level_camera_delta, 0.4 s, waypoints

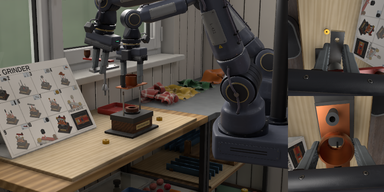R -46 310 1689, 0 100 0, 84 0 -54, 58. L -148 236 1484, -17 98 10, -82 -20 54, 21. Base. Camera 520, 0 22 98, 100 0 0

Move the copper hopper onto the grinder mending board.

R478480525500500500490 L500499500500500500479 B500500500
